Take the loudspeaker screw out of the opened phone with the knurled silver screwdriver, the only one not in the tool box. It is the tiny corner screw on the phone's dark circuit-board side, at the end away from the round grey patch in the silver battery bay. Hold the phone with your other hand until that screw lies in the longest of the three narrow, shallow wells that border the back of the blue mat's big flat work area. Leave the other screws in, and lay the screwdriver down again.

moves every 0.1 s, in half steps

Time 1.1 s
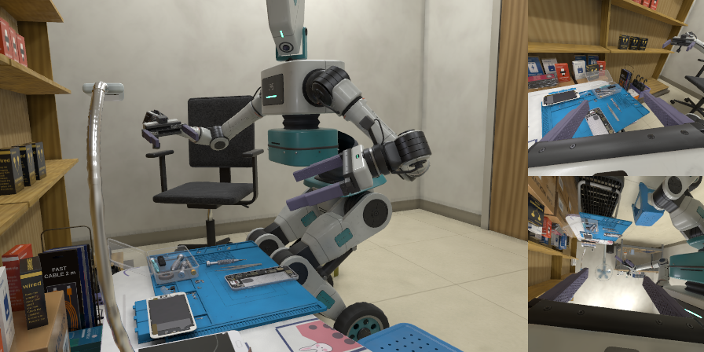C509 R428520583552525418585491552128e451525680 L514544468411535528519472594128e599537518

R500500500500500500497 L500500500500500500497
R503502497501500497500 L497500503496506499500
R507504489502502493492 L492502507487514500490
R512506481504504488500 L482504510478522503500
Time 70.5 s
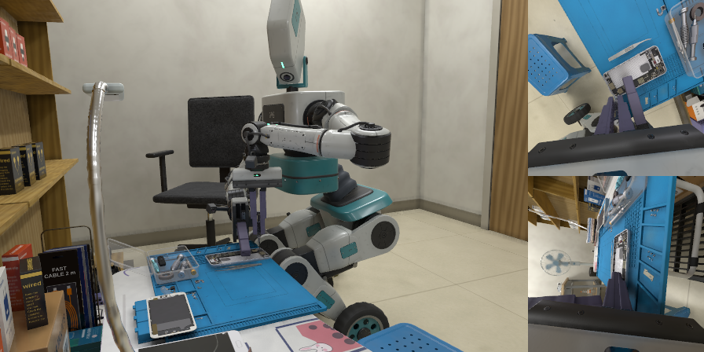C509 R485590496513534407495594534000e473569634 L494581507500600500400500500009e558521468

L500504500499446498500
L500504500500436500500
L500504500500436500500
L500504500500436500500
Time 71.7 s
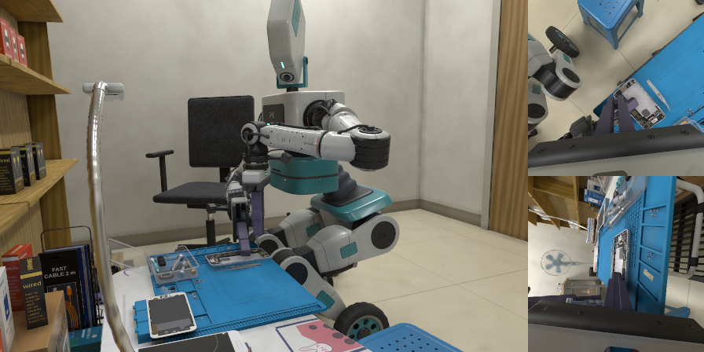C509 R485590496513534407495594534000e473569634 L494581507500600500483500401009e558522468

L500504500500436500500
L500504500500436500500
L500504500500440500500
L500504500500462500500
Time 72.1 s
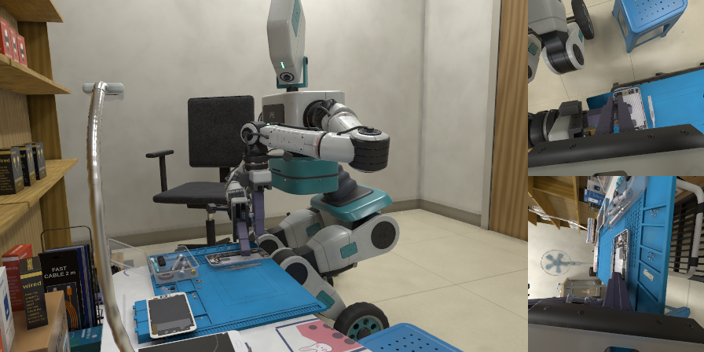C509 R485590496513534407495594534000e473569634 L494581507500600500529500404009e558523468

hold
hold
L500504500500472500500
L500504500500446500500
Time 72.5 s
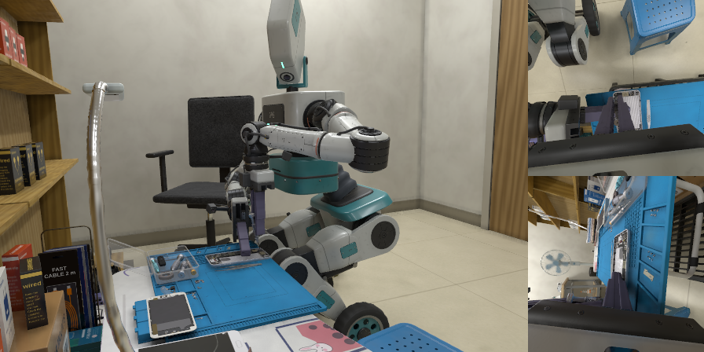C509 R485590496513534407495594534000e473569634 L494581507500600500542500409009e558523468

L500504500500436500500
L500504500500436500500
L500504500500436500500
L500504500500434500500
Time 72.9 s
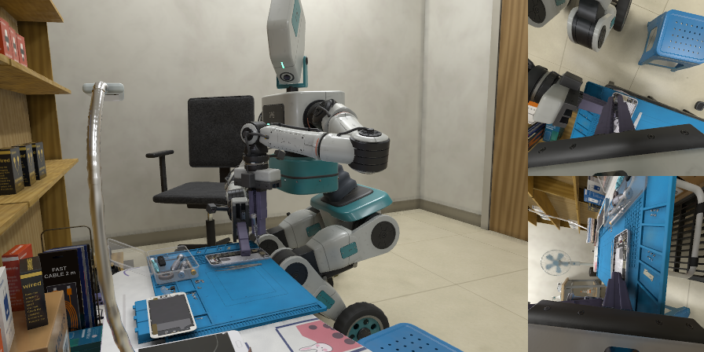C509 R485590496513534407495594534000e473569634 L494581507500600500579500439009e558524468

L500504500500434500500
L500504500500436500500
L500504500500436500500
L500504500500434500500
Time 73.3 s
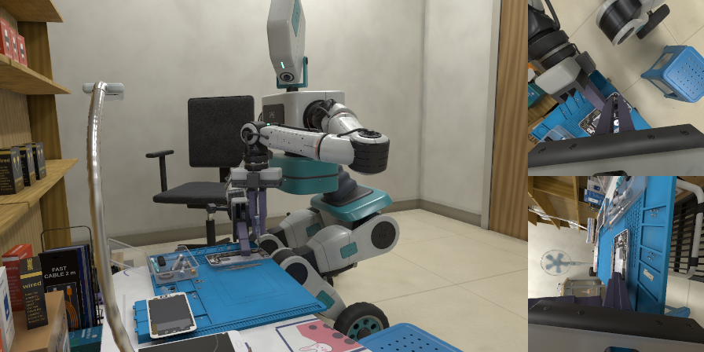C509 R485590496513534407495594534000e473569634 L494581507500600500598500482009e557524468

L500504500500434500500
L500504500500436500500
L500504500500436500500
L500504500500434500500
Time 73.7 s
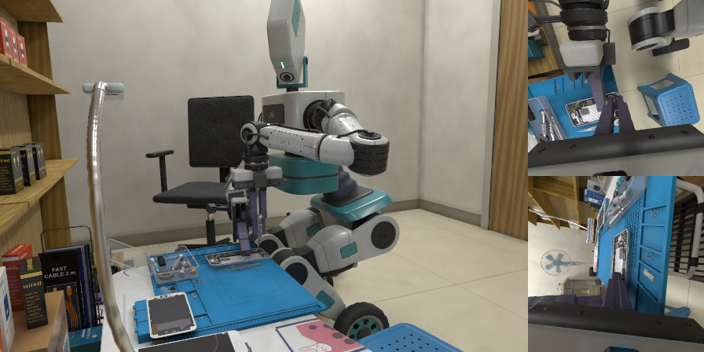C509 R485590496513534407495594534000e473569634 L494581507500600500595500530009e557525469

L500504500500434500500
L500504500500440500500
L500504500501462502500
hold
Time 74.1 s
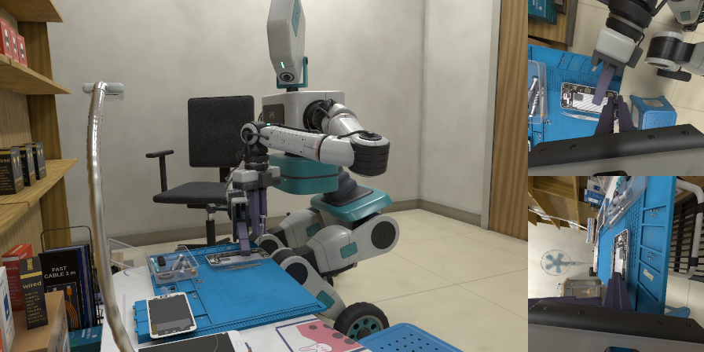C509 R485590496513534407495594534000e473569634 L494581507500600500576500565009e558525469

hold
hold
hold
L500502500
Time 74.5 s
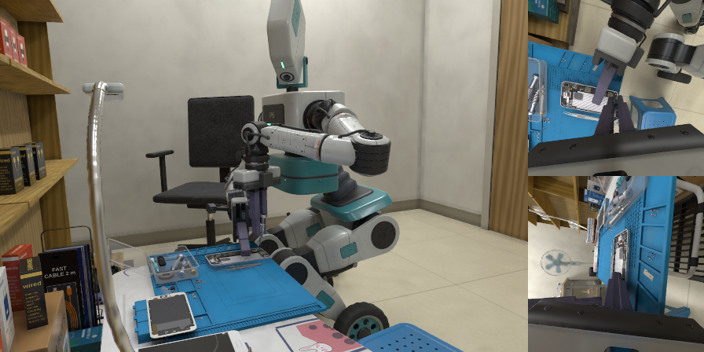C509 R485590496513534407495594534000e473569634 L494581507500600500575500566009e558525469

hold
hold
L500500500
hold
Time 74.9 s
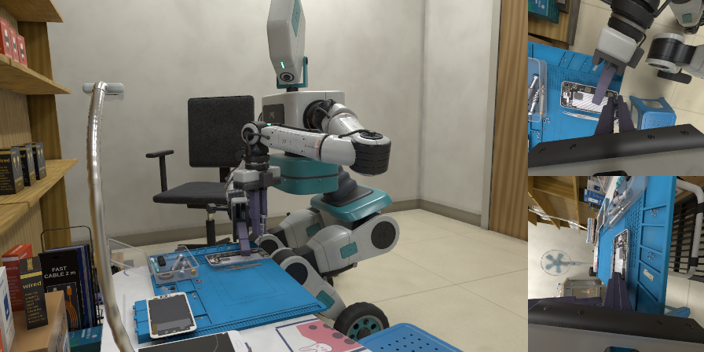C509 R485590496513534407495594534000e473569634 L494581507500600500575500566009e558525469

hold
hold
hold
L500498500
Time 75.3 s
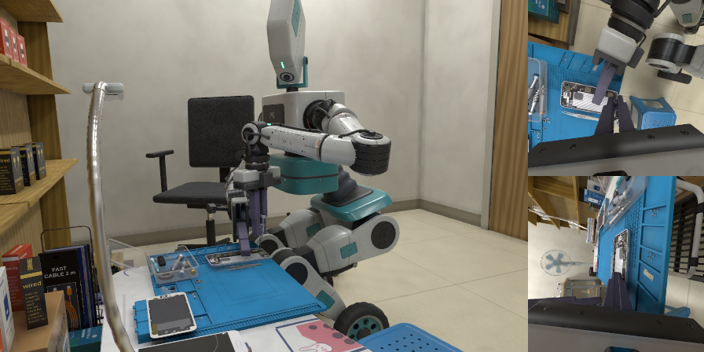C509 R485590496513534407495594534000e473569634 L494581507500600500575500566009e558525469

hold
hold
hold
L498498501
L499496498500506500500
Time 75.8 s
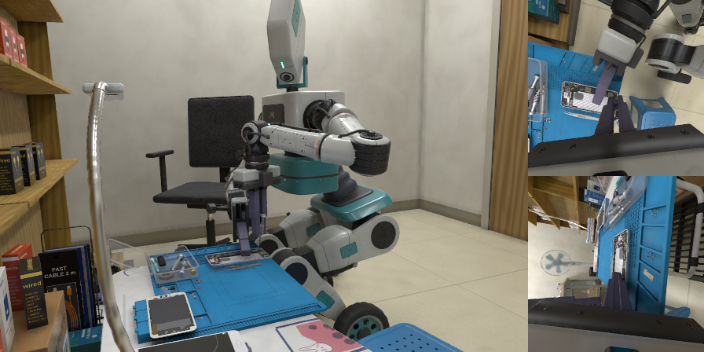C509 R485590496513534407495594534000e473569634 L494580508500600500576500565009e558525469

L499496498500542500500
L500498500500582500500
L500500500500600500500
L500500500500602500500
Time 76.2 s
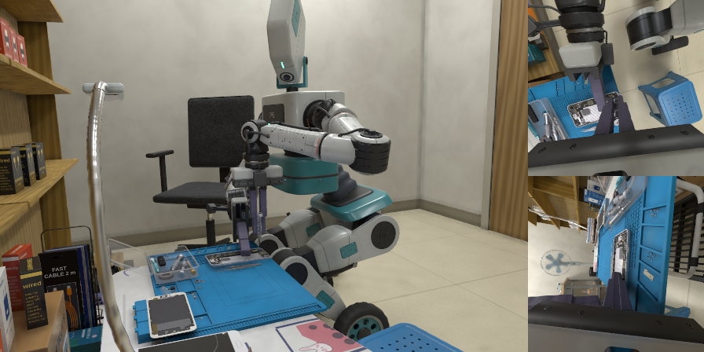C509 R485590496513534407495594534000e473569634 L494580507500600501599500511009e558524469

L500500500500602500500
L500500500500602500500
L500500500500602500500
L498500501500604500500
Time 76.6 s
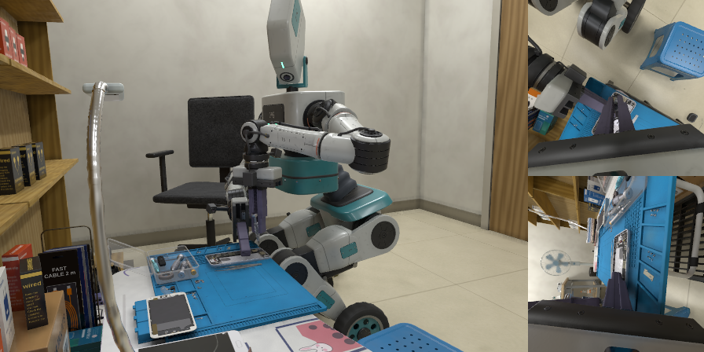C509 R485590496513534407495594534000e473569634 L494580507500600501579500438009e558524468

L498500501500604500500
L500500500500602500500
L500500500500602500500
L500500500500602500500
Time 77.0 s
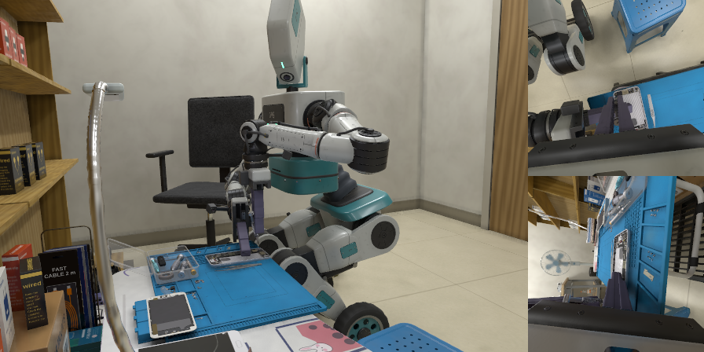C509 R485590496513534407495594534000e473569634 L494580507500600501513501401009e557524468

L500500500500604500500
L500500500501604502500
L500500500501602502500
L500500500500602500500e501490497
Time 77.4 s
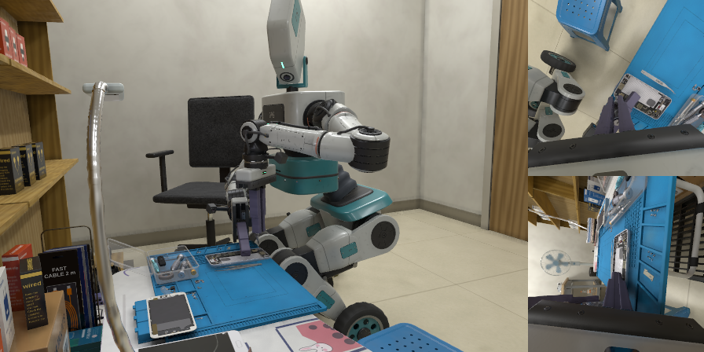C509 R485590496513534407495594534000e473569634 L494580508500600501440501420009e558523468

L500500500498604501500
L500500500501602502500
L501502502500602500500
L500500500500604500500
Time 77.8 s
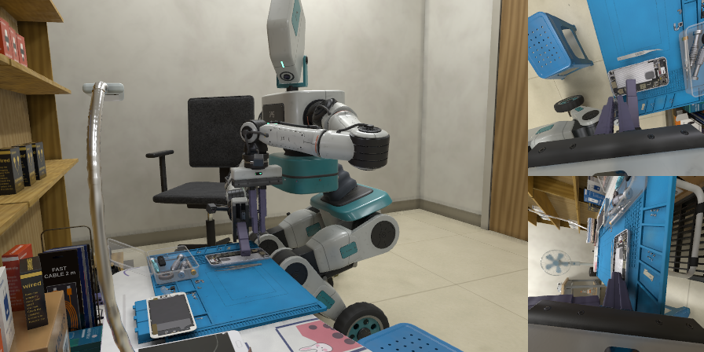C509 R485590496513534407495594534000e473568634 L494580508500600500401500486009e557522468

L502500499500604500500
L502500499501602502500
L500500500501602502500
L500500500500602500500
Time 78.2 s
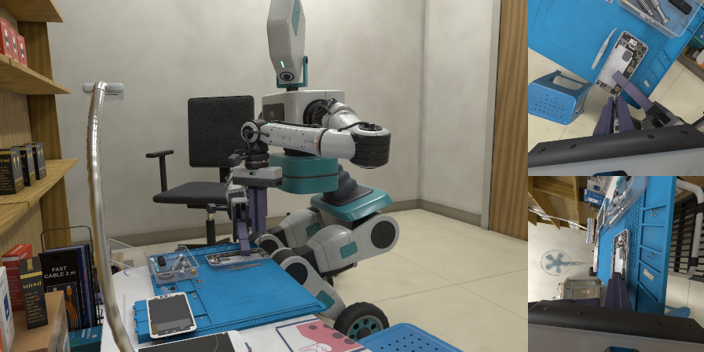C509 R485590496513534407495594534000e473568634 L494580508500600500419500559009e558521468

L500500500500602500500
L500500500500604500500
L499500498500604500500
L499500498500602500500
